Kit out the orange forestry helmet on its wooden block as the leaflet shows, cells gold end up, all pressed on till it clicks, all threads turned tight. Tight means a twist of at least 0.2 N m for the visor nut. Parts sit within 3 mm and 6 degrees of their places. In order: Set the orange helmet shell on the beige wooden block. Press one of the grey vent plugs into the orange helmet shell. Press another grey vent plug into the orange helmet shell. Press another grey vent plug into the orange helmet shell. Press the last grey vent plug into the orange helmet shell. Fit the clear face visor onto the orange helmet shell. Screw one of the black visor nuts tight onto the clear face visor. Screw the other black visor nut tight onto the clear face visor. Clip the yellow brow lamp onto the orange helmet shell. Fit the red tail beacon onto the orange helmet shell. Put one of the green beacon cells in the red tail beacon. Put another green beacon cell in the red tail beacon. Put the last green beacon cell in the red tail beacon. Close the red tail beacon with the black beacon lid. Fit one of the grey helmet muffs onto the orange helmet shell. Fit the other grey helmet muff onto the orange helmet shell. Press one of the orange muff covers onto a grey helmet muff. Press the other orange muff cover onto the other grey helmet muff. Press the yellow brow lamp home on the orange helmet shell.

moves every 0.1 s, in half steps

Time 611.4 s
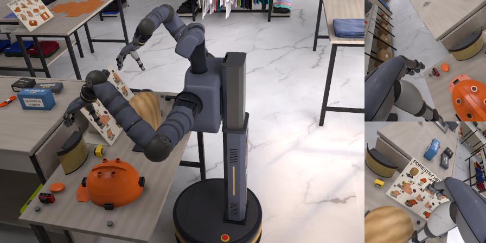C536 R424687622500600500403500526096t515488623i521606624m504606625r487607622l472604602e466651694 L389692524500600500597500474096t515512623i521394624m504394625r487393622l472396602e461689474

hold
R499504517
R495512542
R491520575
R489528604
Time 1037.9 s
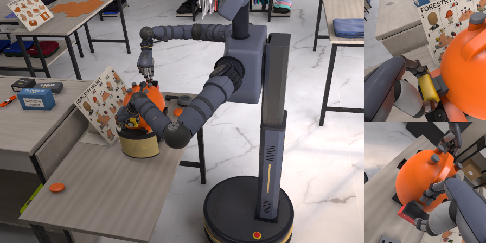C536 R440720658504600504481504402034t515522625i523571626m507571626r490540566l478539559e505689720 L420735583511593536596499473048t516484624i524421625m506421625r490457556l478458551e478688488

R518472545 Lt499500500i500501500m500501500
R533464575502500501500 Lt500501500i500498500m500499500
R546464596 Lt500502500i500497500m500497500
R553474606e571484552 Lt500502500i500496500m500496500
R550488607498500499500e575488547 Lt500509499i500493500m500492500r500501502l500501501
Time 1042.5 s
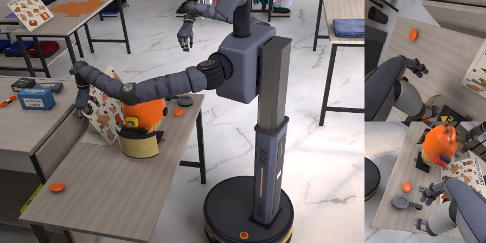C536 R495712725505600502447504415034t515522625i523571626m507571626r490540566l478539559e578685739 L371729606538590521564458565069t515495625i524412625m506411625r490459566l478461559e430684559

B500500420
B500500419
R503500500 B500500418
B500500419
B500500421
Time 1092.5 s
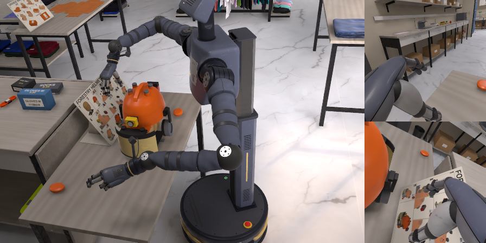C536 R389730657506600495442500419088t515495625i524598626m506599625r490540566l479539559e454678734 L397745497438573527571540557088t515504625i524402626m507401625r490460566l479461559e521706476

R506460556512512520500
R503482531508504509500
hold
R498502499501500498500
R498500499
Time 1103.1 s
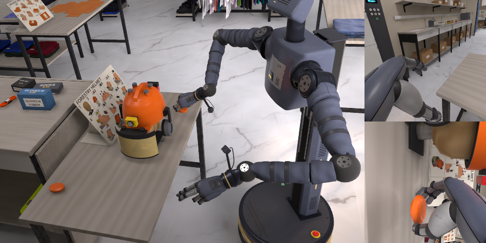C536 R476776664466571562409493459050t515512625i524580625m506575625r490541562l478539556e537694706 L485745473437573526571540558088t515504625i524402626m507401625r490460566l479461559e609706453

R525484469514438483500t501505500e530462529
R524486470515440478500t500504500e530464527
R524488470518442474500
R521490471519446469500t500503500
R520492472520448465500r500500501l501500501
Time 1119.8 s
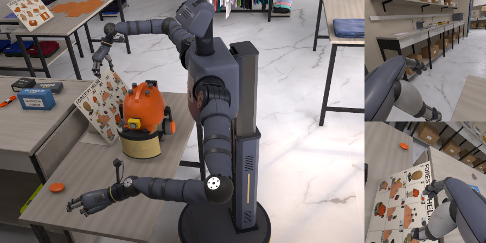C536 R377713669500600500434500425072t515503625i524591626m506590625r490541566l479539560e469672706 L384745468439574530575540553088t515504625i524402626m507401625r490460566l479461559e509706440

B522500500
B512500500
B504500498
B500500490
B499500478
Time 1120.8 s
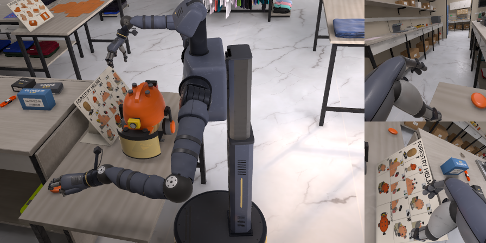C536 R397713698500600500419500441072t515503625i524591626m506590625r490541566l479539560e489672712 L360745499447574543584540535088t515504625i524402626m507401625r490460566l479461559e477706444

B500500427
L499500502 B500500424
B500500423
R502500501 B500500423
B500500426
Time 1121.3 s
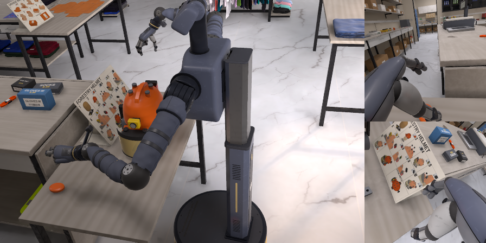C536 R437713727500600500406500466072t515503625i524591626m506590625r490541566l479539560e530672714 L346745547462574556591540510088t515504625i524402626m507401625r490460566l479461559e442706460

B500500432
B500500439
B500500447
R497498498 L500500497 B500500456
B500500467
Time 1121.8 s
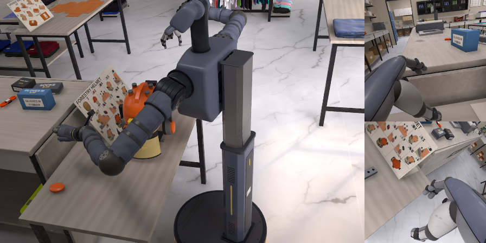C536 R470713739499600500401499486072t515503625i524591626m506590625r490541566l479539560e560672708 L344745582474574562591540491088t515504625i524402626m507401625r490460566l479461559e419706479

L500500497 B500500479
R497500498
L499500494
hold
hold
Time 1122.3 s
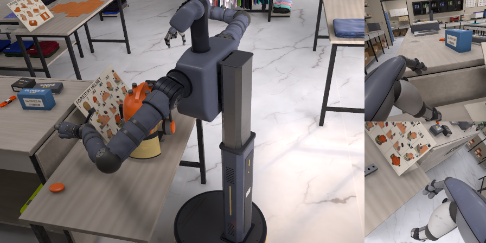C536 R473713740500600500401500489072t515503625i524591626m506590625r490541566l479539560e565672706 L344745586475574563591540489088t515504625i524402626m507401625r490460566l479461559e416706483

hold
hold
L503508477493504502500t500496500i500504500m500505500
L507516452484512508500
L511520435469520516500i500504500m500505500
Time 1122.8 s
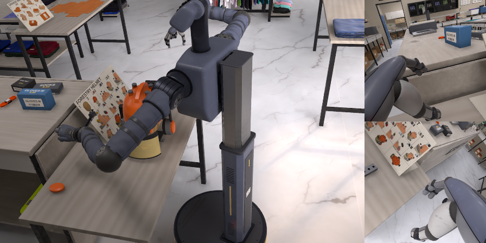C536 R473713740500600500401500488072t515503625i524591626m506590625r490541566l479539560e565672706 L345747579476578558588543480080t515501625i524405626m506406625r490460566l479461559e417702479

L512522430457528522500t500497500i500504500m500503500
L513524436452530525500t500496500i500502500
L512524443453530529500t501481500i499509500m500509499r500500498l500499499
L514528447452530531500t500497500i500502500m500502500r500500501l500500501
L513530449454530532500t500504499i500499500m500499500r500500501l500500501
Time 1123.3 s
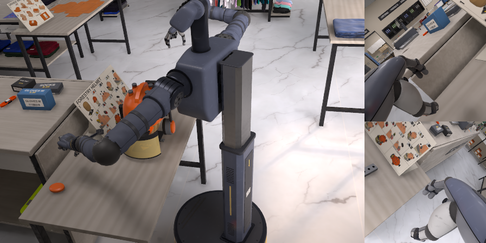C536 R473713740500600500401500489072t515503625i524591626m506590625r490541566l479539560e565672706 L348754561464589528564545438064t515491625i524412626m506412625r490460566l479461559e419688473

L511532450455530533500r500500501
L510538452457530535500
L505542453459532536500
L499544456460532534500
L490538464469528529500
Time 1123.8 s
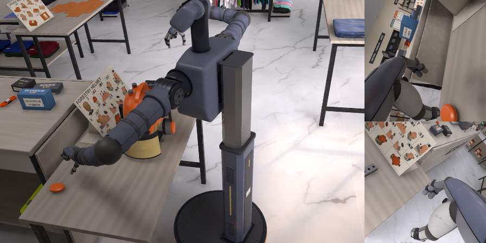C536 R474713740500600500401500489072t515503625i524591626m506590625r490541566l479539560e565672706 L348765548441580508528530409074t515498624i524409626m507409625r490460566l479461560e421685470

L484532472478524524500
L481530472480522522500e503522502
L477528474483520522500e494516508
L468526479487520523500e490522513
L464530481487520523500e488524516
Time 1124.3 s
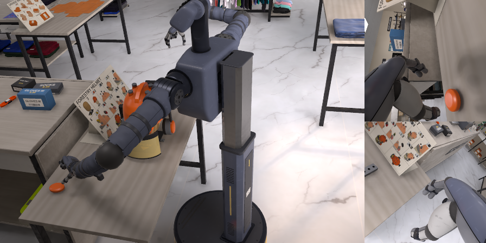C536 R474713740500600500401500489072t515503625i524591626m506590625r490541566l479539560e565672706 L341772541427568510504519402074t515498624i524409626m506409625r490460566l479461560e422691472

L462528483487520523500e481522521
L464532484489518520500e481526523
L466538488492514517500e480534528
L472536493494510511500e484534526
L486518499
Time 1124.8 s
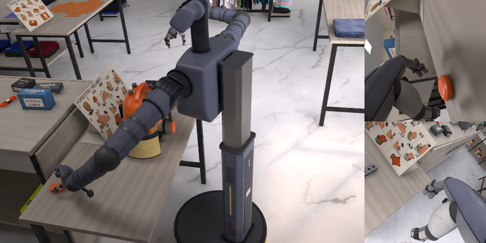C536 R473713740500600500401500489072t515503625i524591626m506590625r490541566l479539560e565672706 L332781538419557515489511401074t515498624i524409626m506409625r490460566l479461560e417699478

L497504500499500502500
hold
hold
L492516501
L483532502502500501500e484524526
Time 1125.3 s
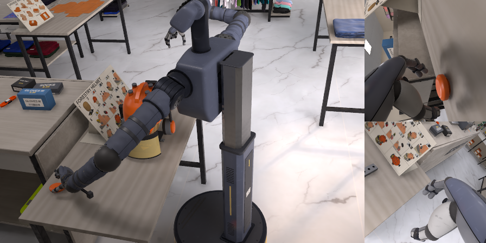C536 R474713740499600500401499489072t515503625i524591626m506590625r490541566l479539560e565672706 L331783539419557515489511401074t515498624i524409626m506409625r490460566l479461560e416701480

L481538505e481524533
L482532503e483520530
L490518503
hold
hold
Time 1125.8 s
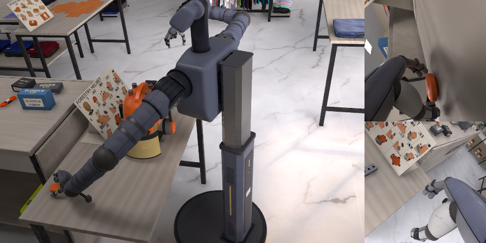C536 R473713740500600500401500489072t515503625i524591626m506590625r490541566l479539560e565672706 L327789539419556515489511401074t515498624i524409626m506409625r490460566l479461560e413706486

Lt500494500i500503500m500504500
Lt500487500i500511500m500512500
Lt500493500
L500500500t500495500i500504500m500505500
Lt500500501
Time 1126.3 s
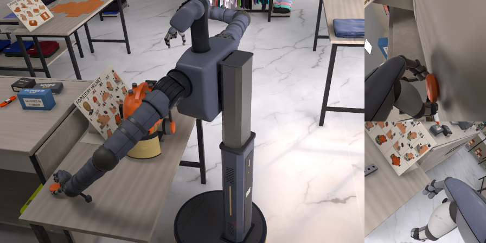C536 R473713740500600500401500489072t515503625i524591626m506590625r490541566l479539560e565672706 L328789539419556515489511401055t515489624i524418626m506420625r490460566l479461560e413706486

Lt501487499i499505499m500505499r500500499l500500499
Lt500497500i500503500m500502500r501500500l501500500
Lt500489499i500506500m500506499r500500499l500500499
L500500500t502477495i499514498m499510497r500500497l500499498
Lt502473494i499515498m499511497l501500497
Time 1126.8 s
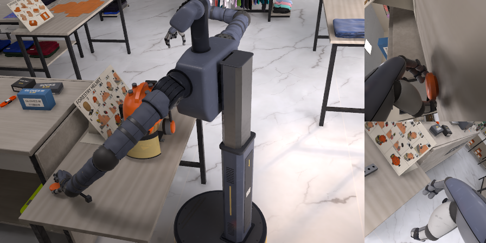C536 R474713740500600500401500489072t515503625i524591626m506590625r490541566l479539560e565672706 L328789539419556515489511401044t514482624i524417626m506429623r490460564l478461558e413706486

Lt502483497i499512499m500504499r500500497l501499497
Lt503489499m500500501r500500497
Lt503494500i498512499m500497502r500500497l500500498
L502496501t503497500i498510499m500496502r500500497l500500498
L506480502t502497500i499508499m500496501r500500497l500500498
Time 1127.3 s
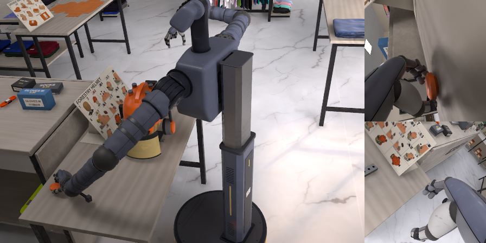C536 R473713740500600500401500489072t515503625i524591626m506590625r490541566l479539560e565672706 L328788539419556515489511401045t515483624i524418625m506429624r490460560l479460554e413706485

L518460507t501497500i499506500m500497501r500499498l500499499
L552450518t501497500m500498501r500498500
L585448532497500500500t501497500r500499502l500500501
L593454538494500501500t501497500i500504500m500498500r500500503l500500502
L587462539493500499500l500501503
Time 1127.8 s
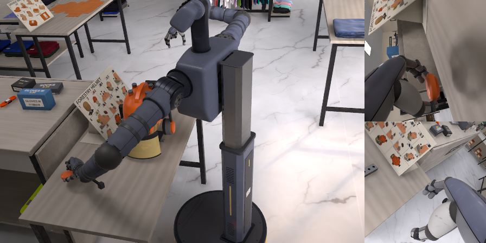C536 R474713740500600500401500488072t515503625i524591626m506590625r490541566l479539560e565672706 L343776545418556514490509401049t516486625i524419626m506426625r490459560l479460554e419694474

L576476540494500495500t500497500r500500502e523484477
L558494539493500489500r500500502l501501502
L548506536492500484500
L541506538495500481500r500500502l500500501
L540508540495500481500
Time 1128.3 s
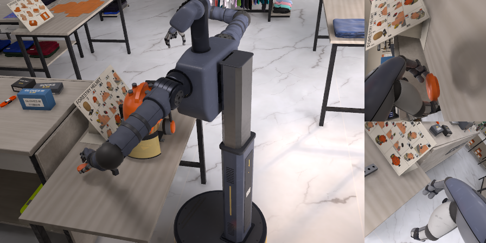C536 R473713740500600500401500489072t515503625i524591626m506590625r490541566l479539560e565672706 L360775555425566510491504401050t516486625i524419626m506424625r491459563l479461557e421692472

L532504541496498479500l500500501
L524502540495498478500
L524502540495498478500t500497500i500503500
L524502540496498476500
L525500543496498473500
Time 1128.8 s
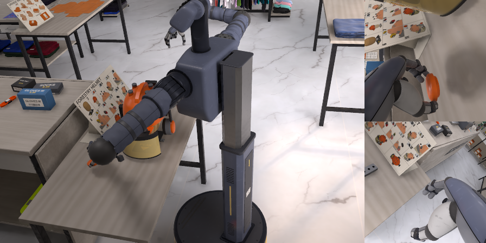C536 R473713740500600500401500489072t515503625i524591626m506590625r490541566l479539560e565672706 L369776567442581505493501400050t515487625i524419626m506424625r491459564l479461558e414691478

L524494550497498469500
L526488557496498466500
L527486560496498463500
L528486568498498458500
L529486576499496453500
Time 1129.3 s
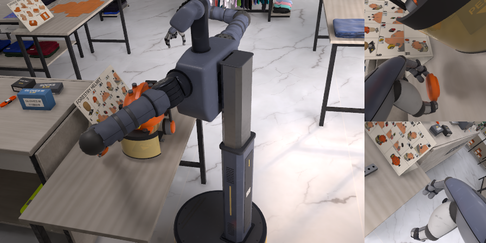C536 R474713740500600500401500489072t515503625i524591626m506590625r490541566l479539560e565672706 L377774584473596501495500400050t515487625i524419626m506424625r491459564l479461558e404689489

L528486581499496450500e458506569
L525486581500498452500e466520568
L520488575501498457500
L516492554501498467500
L511494534501498480500
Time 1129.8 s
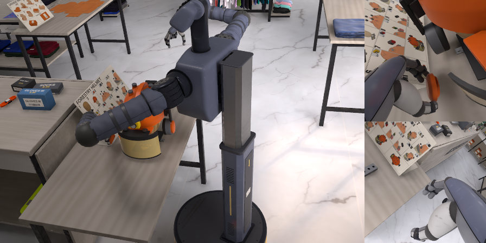C536 R473713740500600500401500489072t515503625i524591626m506590625r490541566l479539560e565672706 L384771602509600500496501400050t515487625i524419626m506424625r491459564l479461558e395693506

L506498515502500491500
hold
hold
hold
L498478506
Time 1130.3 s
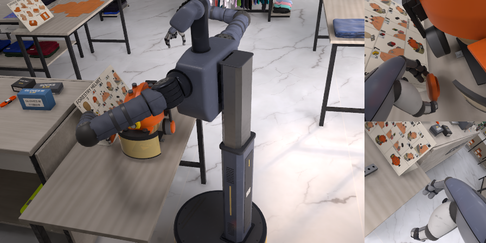C536 R473713740500600500401500489072t515503625i524591626m506590625r490541566l479539560e565672706 L384771603511599501496501400050t515487625i524419626m506424625r491459564l479461558e395694508

L496458517500500497500
L495456555500502490500
L499474588499506482500
L508506596498506468500e482532609
L521536583495506458500e496544607
